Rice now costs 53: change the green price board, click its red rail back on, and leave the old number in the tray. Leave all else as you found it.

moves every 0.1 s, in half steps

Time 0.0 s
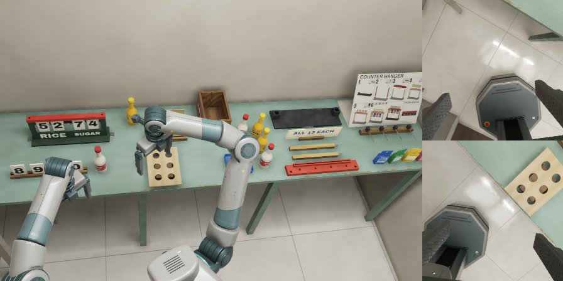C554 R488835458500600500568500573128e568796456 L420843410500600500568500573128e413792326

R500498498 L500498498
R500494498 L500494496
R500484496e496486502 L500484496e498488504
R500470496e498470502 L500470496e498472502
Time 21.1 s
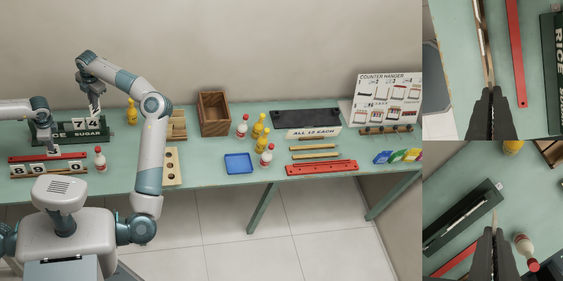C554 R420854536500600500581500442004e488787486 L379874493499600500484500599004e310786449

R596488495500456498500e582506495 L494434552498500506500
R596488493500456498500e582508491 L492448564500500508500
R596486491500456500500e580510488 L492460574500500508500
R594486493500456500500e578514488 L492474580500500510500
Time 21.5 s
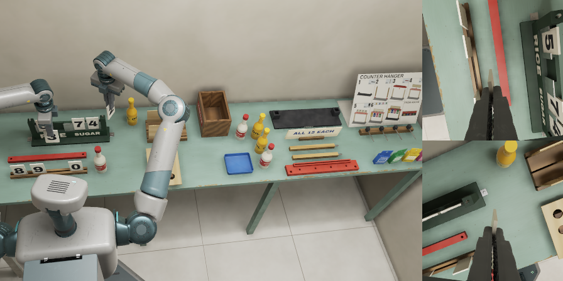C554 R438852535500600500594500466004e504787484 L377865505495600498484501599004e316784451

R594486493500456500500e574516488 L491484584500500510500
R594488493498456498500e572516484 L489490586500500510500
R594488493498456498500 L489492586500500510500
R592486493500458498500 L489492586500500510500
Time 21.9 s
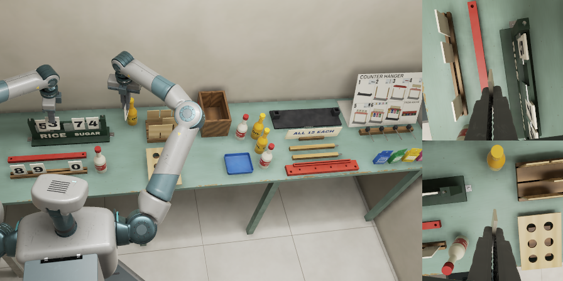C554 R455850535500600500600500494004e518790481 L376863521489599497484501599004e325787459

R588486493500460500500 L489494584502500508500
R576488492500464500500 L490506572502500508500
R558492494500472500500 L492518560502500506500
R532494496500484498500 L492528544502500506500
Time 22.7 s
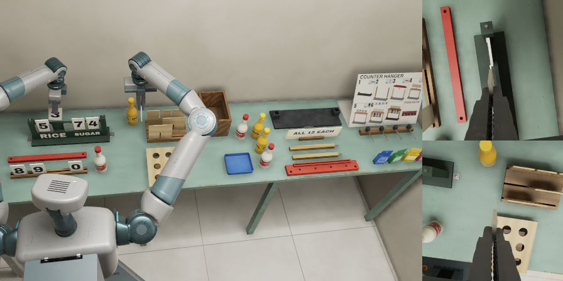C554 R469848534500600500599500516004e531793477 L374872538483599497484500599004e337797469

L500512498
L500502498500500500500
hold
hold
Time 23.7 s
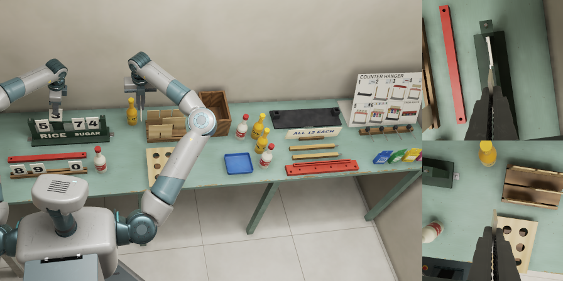C554 R468848534500600500599500516004e530793477 L374873538483599497484500599004e337798469

hold
L498512498
L498526498
L496532498
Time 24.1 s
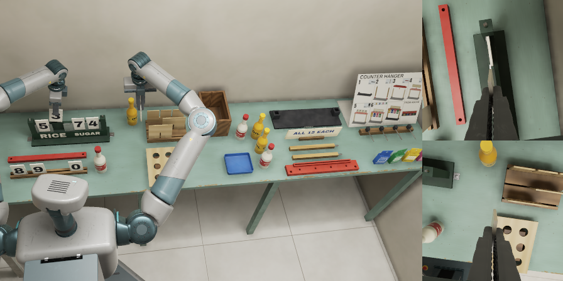C554 R468848534500600500599500516004e530793477 L374875538483599497484500599004e337799470

L496528498
L496516502
L498506508
L504502508502500496500e512508508
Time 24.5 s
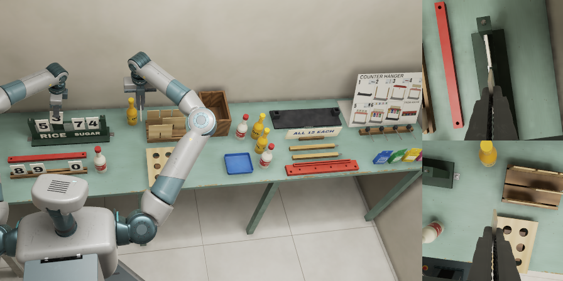C554 R468848534500600500599500516004e530793477 L373879539483599497484500599004e337801471

L510502504502500492500
L504508500504500484500
L494514498506500478500
L490522496506500476500
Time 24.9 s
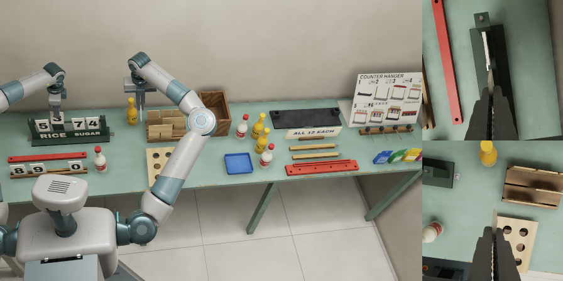C554 R468848534500600500599500516004e530793477 L373880539490599498484501599004e333802470

L490524496504500478500
L494516496
L498506496502500494500
hold
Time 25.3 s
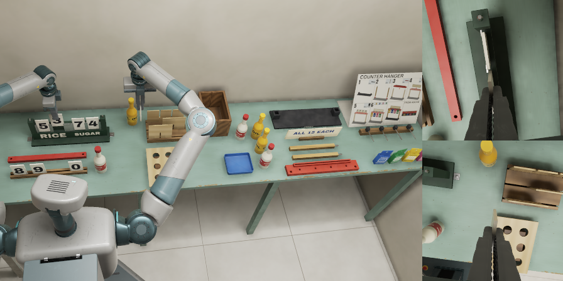C554 R468848534500600500599500516004e530793477 L372883539500600499484501599004e326804468

L502498498
hold
L500500498
L500516498
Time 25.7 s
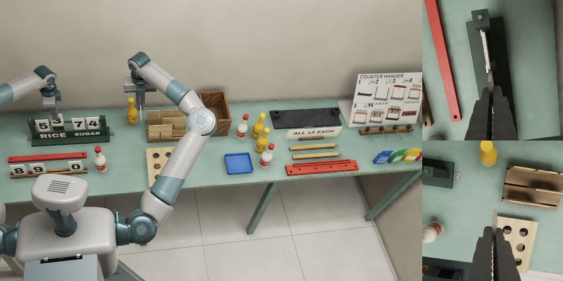C554 R468848534500600500599500516004e530793477 L372884539500600500484500599004e326804468

L500532496
L500544496
L500544496
L500530498
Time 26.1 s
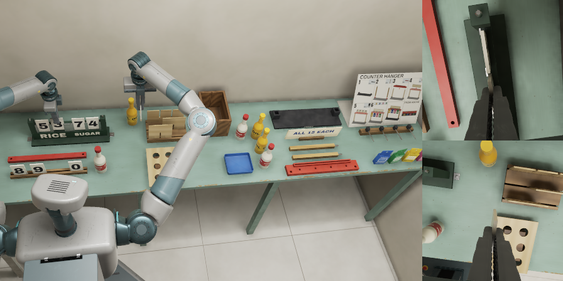C554 R468848534500600500599500516004e530793477 L372891539500600500484500599004e324808469

L500514498500500500526
hold
hold
hold
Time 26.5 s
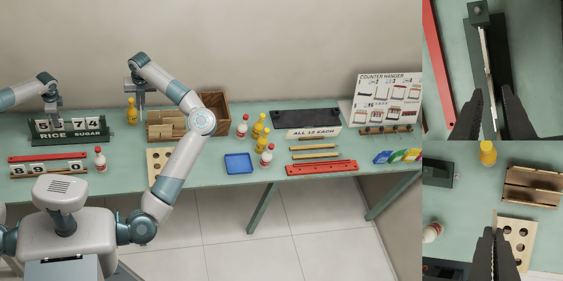C554 R468848534500600500599500516004e530793477 L372892539500600500484500599030e325809470

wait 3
L498498496
L496498496
hold
hold
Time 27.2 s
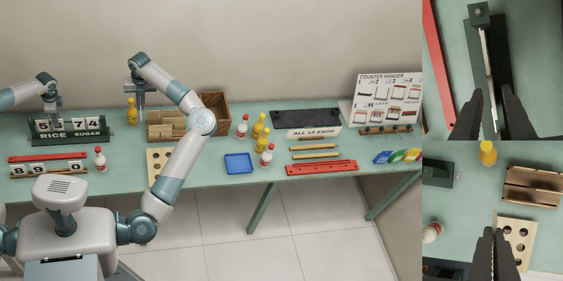C554 R468848534500600500599500516004e530793477 L372892539500600500484500599030e324809470

hold
L498478498
L498456496500500500520
L496434490
L494428478e494462480
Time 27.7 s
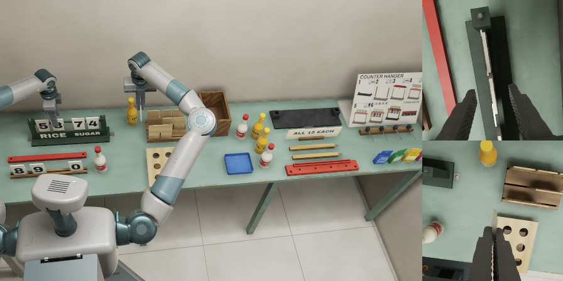C554 R468848534500600500599500516004e530793477 L372886538500600500484500599050e324806468

L486442452e472458468
L478464426e450462458
L473486404e432472450
L469502394e426478446
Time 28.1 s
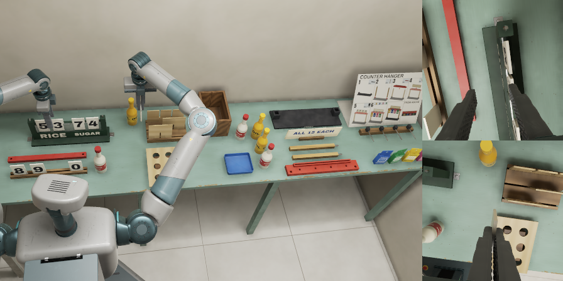C554 R468848534500600500599500516004e530793477 L369879527500600500484500599050e316798461

L471526394e430492452
L475550404e438508462
L480578430e456528484
L488598454e474542504
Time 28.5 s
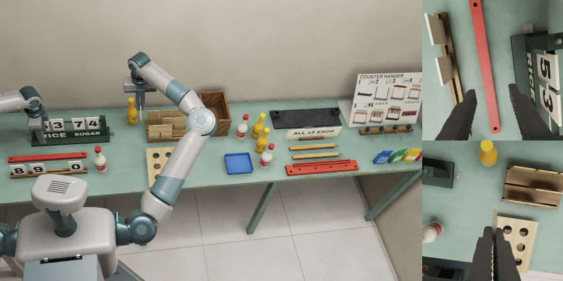C554 R468848534500600500599500516004e530794477 L364886510500600501484499599050e304798453

L494610476e488552520
L498610490e496556526
L498592496e502550526
L500570498e502540520
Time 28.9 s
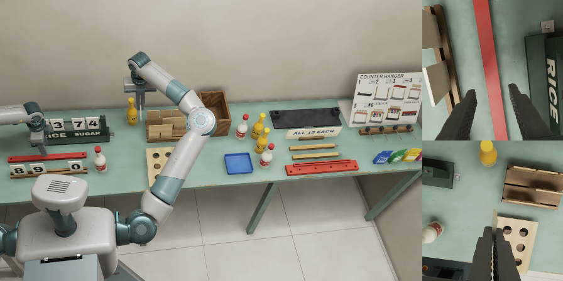C554 R468848534500600500599500516004e530793477 L363906508500600499484500599050e303807457

L500538498
L500516498
hold
hold
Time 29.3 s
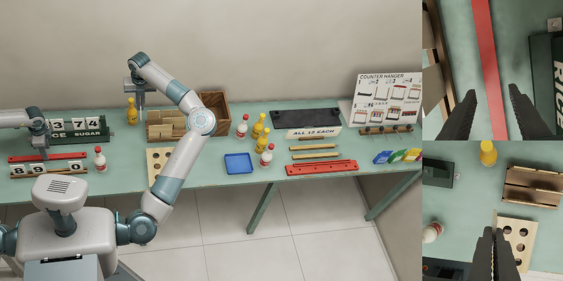C554 R468848534500600500599500516004e530793477 L363911508500600500484500599050e303809458

L500498498
hold
hold
hold
L502498498
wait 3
L498518498
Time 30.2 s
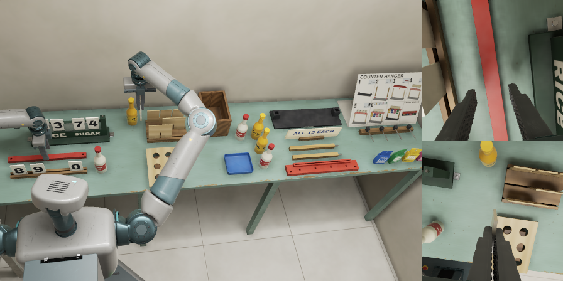C554 R468848534500600500599500516004e530793477 L364911508500600500484500599050e303809458

L498538498
L498554498502500498500
L500554498
L500536498
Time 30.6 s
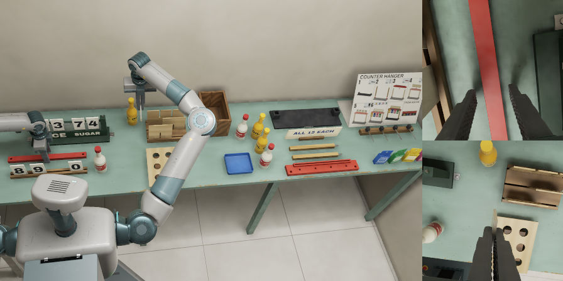C554 R468848534500600500599500516004e530793477 L363919508500600500484500599050e303814460

L500516498
hold
hold
L500498498500500500460
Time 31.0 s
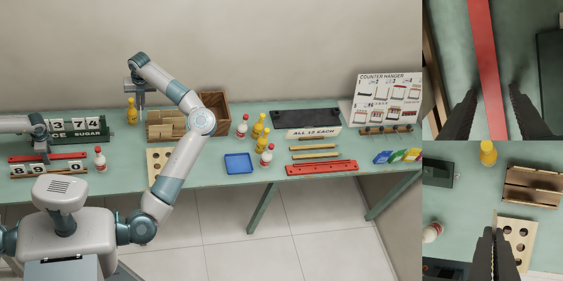C554 R468848534500600500599500516004e530793477 L363922508500600500484500599050e303816460

L500498498500500500460
L500498498500500500465
hold
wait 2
L500476498
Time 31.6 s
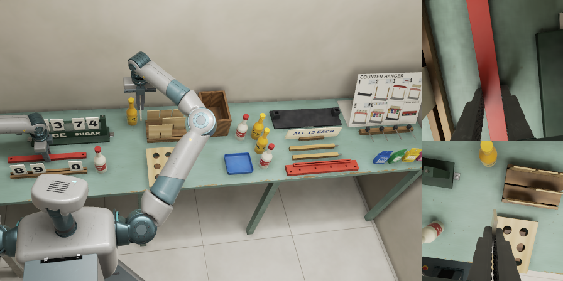C554 R468848534500600500599500516004e530793477 L363922508500600500484500599025e303816460

L500450498e502474492
L498416498e500454482
Re494496502 L498392496e500444476
L500376498e498442472
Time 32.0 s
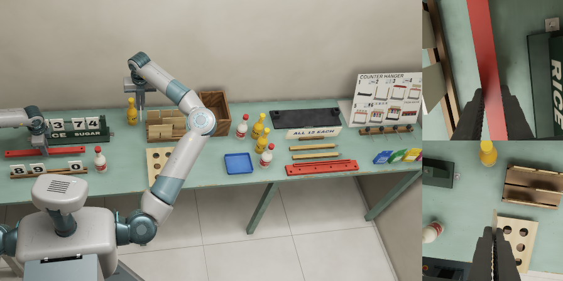C554 R468848534500600500599500516004e530793477 L363907508500600501484500599025e303808457

L500372498e502442474
L504374504e510446478
L510380516e520452488
L526398540
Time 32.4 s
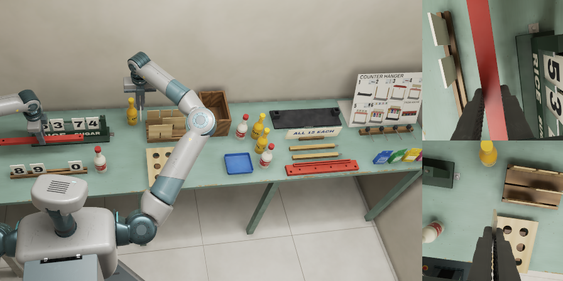C554 R468848534500600500599500516004e530793477 L365884510501600500484500599025e304798452

L542422564
R500498498 L555454586
L563478598
L565492602
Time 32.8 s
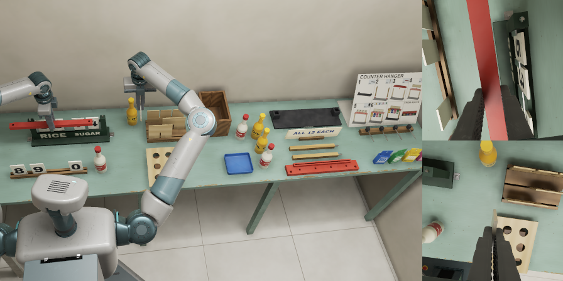C554 R468848534500600500599500516004e530793477 L374876526500600499484501599025e317796460

L561498598
L550506580
L536514556e570528538
L520512530
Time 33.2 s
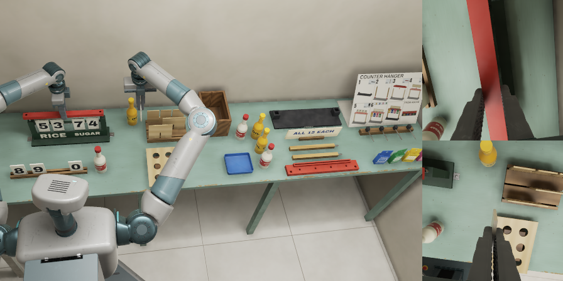C554 R468848534500600500599500516004e530793477 L383878540500600499484501599025e332802470

L506506512
hold
hold
hold
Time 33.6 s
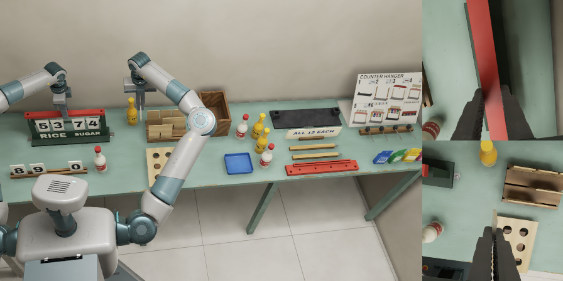C554 R468848534500600500599500516004e530793476 L384878541500600500484500599025e334802471

hold
hold
L500506496
L500514496
L498520498
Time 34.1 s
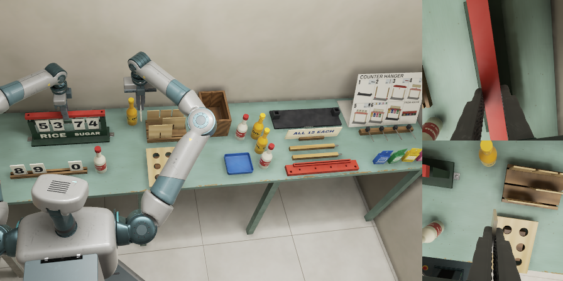C554 R468848534500600500599500516004e530793477 L384880541500600500484500599025e334803471

L498520498
L498520498
L498520496
L498520496
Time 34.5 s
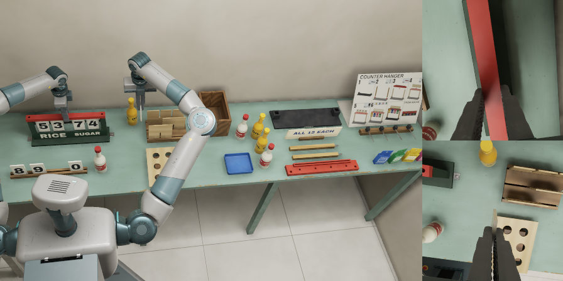C554 R468848534500600500599500516004e530793477 L384884541500600500484500599025e334805472

L498520498
L498520498
L498526498
hold
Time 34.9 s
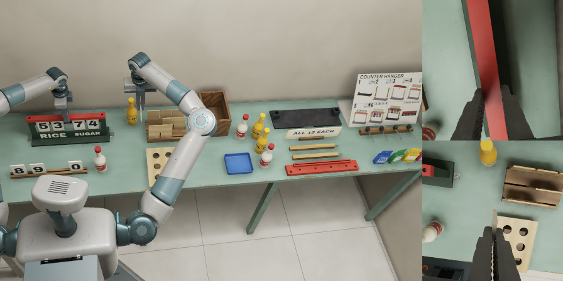C554 R468848534500600500599500516004e530793477 L384885541500600501484500599025e334806472

hold
hold
L498510498
L498496498
L498494498
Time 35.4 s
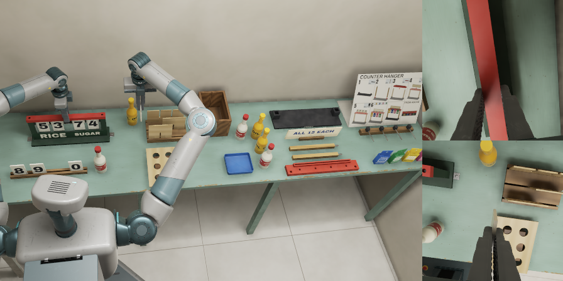C554 R468848534500600500599500516004e530793477 L384885541500600500484500599025e334806472

hold
hold
hold
hold
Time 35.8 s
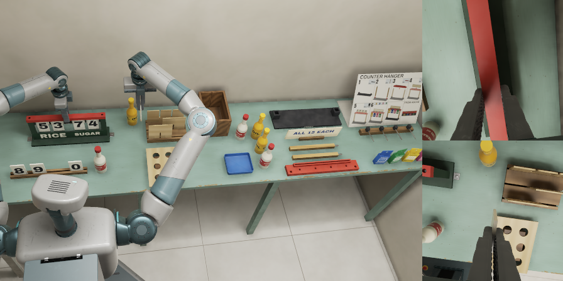C554 R468848534500600500599500516004e530793477 L384885541500600500484500599025e333806472

R522504492500500496500 L498494498500500502535
R550512488502500490500 L498490498
R586520483502500484500 L498472496
R612526479504500480500e554512472 L500448494
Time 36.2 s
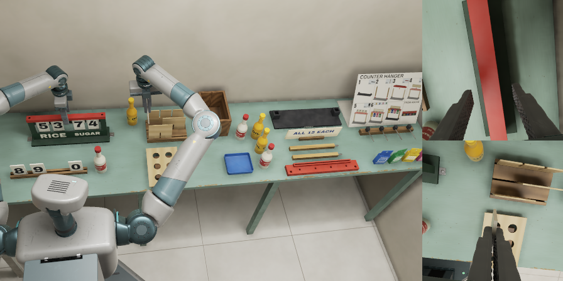C554 R479851532507600501598493516004e535794474 L384882541500600500484500599060e334805472

R626530477504500478500e560514466 L498414492
R630532477504500476500e560518464 L494390482
R630530475502500474500e558524464 L484384460
R630530475502500474500e556526464 L474394434
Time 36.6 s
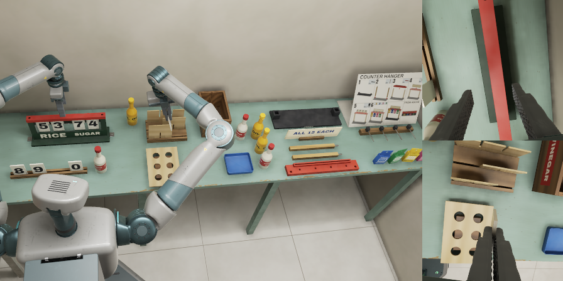C554 R503857529521598503596479516004e547797467 L382864537500600501484499599060e334796467

R630528477504500474500e556528462 L465416410
R630528477504500474500e556532460 L461434398
R630530477504500474500e554536460 L465452404
R630530477504500474500e552536458 L472464424
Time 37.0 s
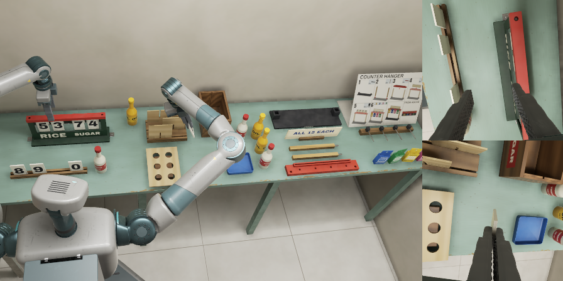C554 R526863525536593506592464515004e558803459 L376852520500600501484499599060e321786456

R630530477504500474500 L484480454
R630530477504500474500
R630528479504500476500
R630528477504500476500
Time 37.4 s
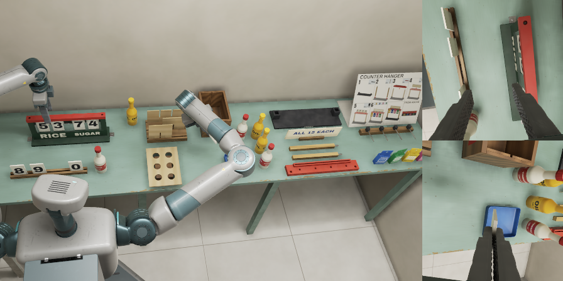C554 R551868522549587508586450514004e569811450 L375851516500600501484499599060e318784452

R630526477502500474500e544550452
R628528475504500474500e540548450
R626532477504500474500
R620542479504500476500
